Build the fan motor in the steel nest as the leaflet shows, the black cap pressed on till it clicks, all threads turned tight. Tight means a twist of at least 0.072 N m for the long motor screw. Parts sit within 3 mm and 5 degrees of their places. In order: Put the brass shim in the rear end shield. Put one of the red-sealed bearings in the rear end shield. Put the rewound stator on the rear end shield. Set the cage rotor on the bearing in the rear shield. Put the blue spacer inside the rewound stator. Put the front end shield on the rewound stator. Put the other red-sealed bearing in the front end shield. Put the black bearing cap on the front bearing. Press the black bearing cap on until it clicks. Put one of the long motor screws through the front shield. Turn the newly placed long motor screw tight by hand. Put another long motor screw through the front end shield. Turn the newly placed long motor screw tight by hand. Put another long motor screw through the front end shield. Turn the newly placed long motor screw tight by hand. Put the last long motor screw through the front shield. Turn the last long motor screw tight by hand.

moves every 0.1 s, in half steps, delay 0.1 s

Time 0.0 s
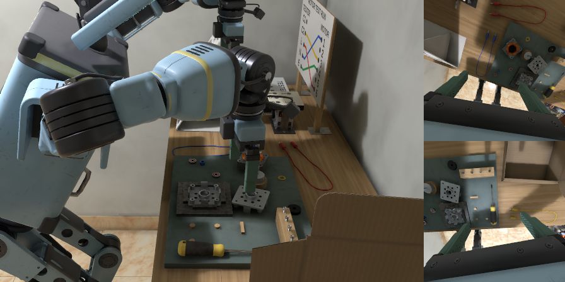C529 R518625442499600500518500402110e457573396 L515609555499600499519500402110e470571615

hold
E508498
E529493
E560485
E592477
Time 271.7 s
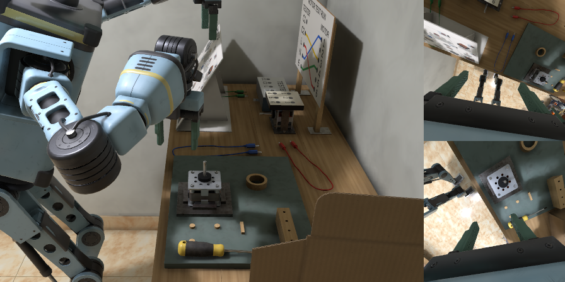C529 R484631480500600500597500475070e451600415 L501593581500600500518500402110e461572638

done
